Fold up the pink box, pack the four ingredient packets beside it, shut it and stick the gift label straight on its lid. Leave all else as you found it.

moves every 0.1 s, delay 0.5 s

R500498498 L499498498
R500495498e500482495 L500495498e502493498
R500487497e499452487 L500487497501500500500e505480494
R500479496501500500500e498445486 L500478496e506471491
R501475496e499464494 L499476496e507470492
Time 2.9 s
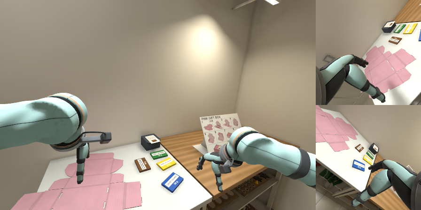C513 R547584345500600500463500593080t513490603i518589604m503590605e618556286 L449564328500600500537500407081t513510603i518411604m503410605e399528259 E478506

R501480498e501485502 L499481498e506475495
R500489500e500495505 L499489501e505484498
Re499499504 L499498502499500500500e503494500
R499500501 Le501501501
R499498500500500500500 L499499500
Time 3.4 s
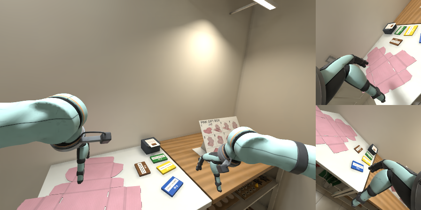C511 R546584348500600501463500593080t513490603i518589604m503590605e616544284 L448563331500600501537501407081t513510603i518411604m503410605e400524259 E478506

R499497498 L499498498
hold
B500500503
B500498516
B499495531
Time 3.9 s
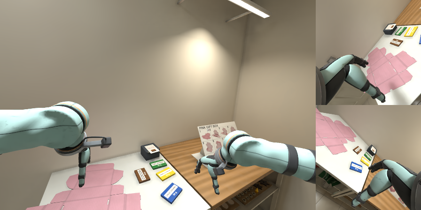C511 R545586350500600500463500593080t513490603i518589604m503590605e615547287 L447566334500600500537500407081t513510603i518411604m503410605e400524260 E478506

B499494538
B500495532
B500498517
hold
hold
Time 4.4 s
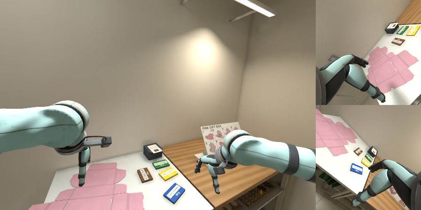C511 R545586351500600500463500593080t513490603i518589604m503590605e616546287 L447566334500600500537500407081t513510603i518411604m503410605e401524260 E478506

hold
hold
hold
hold
hold
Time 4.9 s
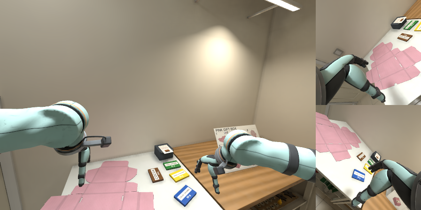C511 R545586350500600500463500593080t513490603i518589604m503590605e615546287 L447566334500600500537500407081t513510603i518411604m503410605e400524260 E478506

hold
E501501
E507517
E520545
E534577
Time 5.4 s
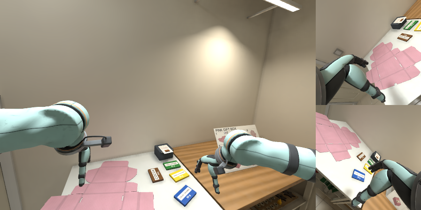C511 R545586350500600500463500593080t513490603i518589604m503590605e615546287 L447566334500600500537500407081t513510603i518411604m503410605e400524260 E478506

E543598
E544600
E536581
hold
hold
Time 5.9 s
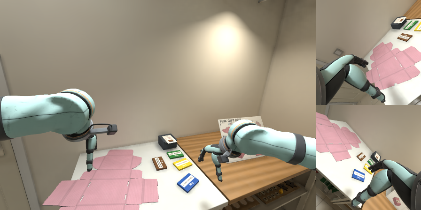C520 R553582347500600500470500595080t513490603i518589604m503590605e619543279 L454562337500600500530500405081t513510603i518411604m503410605e403520267 E482515

hold
hold
hold
hold
hold
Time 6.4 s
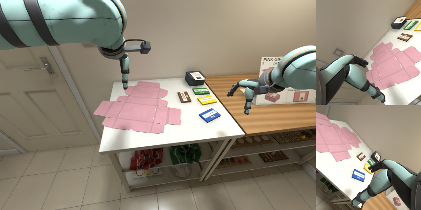C542 R572573338500600500486500599080t513490603i518589604m503590605e626534261 L473553345500600500514500401081t513510603i518411604m503410605e411511284 E492537

B502500500
B511501500
B525503499
B538504498
B545504498
B545504498
B539503499
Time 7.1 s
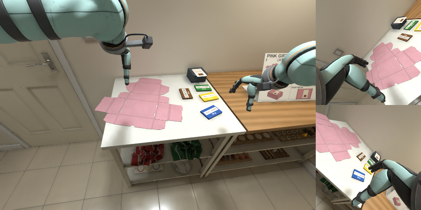C542 R573573339500600501486499599080t513490603i518589604m503590605e626534262 L473553346499600500514500401081t513510603i518411604m503410605e411511287 E492538

B526502499
hold
hold
hold
hold
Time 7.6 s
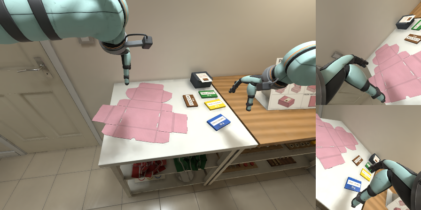C543 R573574338500600499486501599080t513490603i518589604m503590605e627534257 L474554345500600499514499401081t513510603i518411604m503410605e412511282 E492538

hold
hold
hold
hold
hold
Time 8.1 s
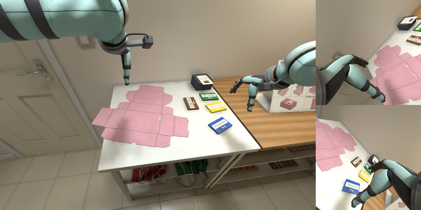C542 R573573339500600501486499599080t513490603i518589604m503590605e626534262 L474552345499600501514501401081t513510603i518411604m503410605e411511287 E492538

hold
R489512506500499499500 L490517508499501501500
R477526515499499498500 L480536518
R471530519499499497500 L476542522499501502500
R471528517500498497500 L476541521499502502500
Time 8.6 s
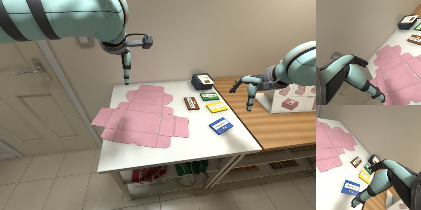C543 R573573338500600500486500599080t513490603i518589604m503590605e626533260 L474553345500600500514500401081t513510603i518411604m503410605e411511285 E492538

R472527513500498498500 L477539517499502502500
R473527512500499498500 L477538515500501502500
R474528513500499497500 L478539516500501502500
R474529514500498497500 L478541518499502502500
R473529515500498498500 L478541519499502502500
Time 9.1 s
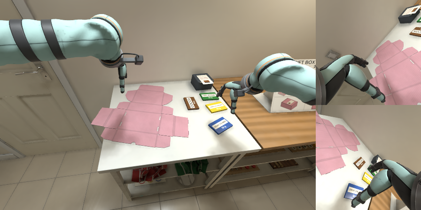C543 R562586345504600499484502599080t513490603i518589604m503590605e622552276 L465570353497600497512498401081t513510603i518411604m503410605e406522287 E492538

R473529516500499498500 L478541519499501502500
R474529515500499498500 L477540518499501502500
R474528514500498498500 L478539518500501502500
R474528514500498498500 L478539518500502502500
R474529515500499498500 L478540518500502502500
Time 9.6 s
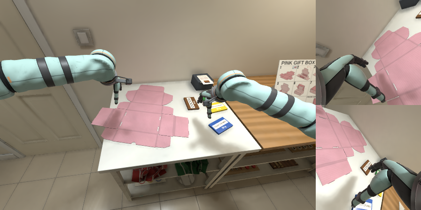C543 R548602354508600497481504598080t513490603i518589604m503590605e610568291 L453593364493600495509496400081t513510603i518411604m503410605e404538291 E492538

R474529515500499498500 L478540518500501502500
R476527514501498498500 L480537517500501502500
R486516508501499499500 L488522510
R496504501
L500497499501500501500
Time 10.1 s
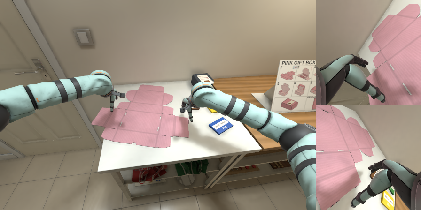C543 R533619363513599496479507598080t513490603i518589604m503590605e594579300 L440616375489599493506493400081t513510603i518411604m503410605e407553293 E492538

R502498498 L501497498
hold
hold
R500499500
R500498500
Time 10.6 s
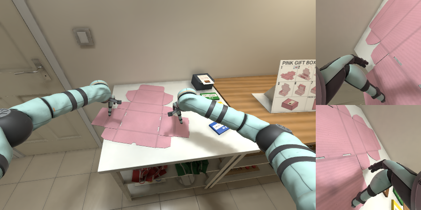C543 R527627366515599496478507597080t513490603i518589604m503590605e587583302 L435627379486599492505493400081t513510603i518411604m503410605e411561294 E492538

R500497499 L500496498
hold
R500498499
hold
hold
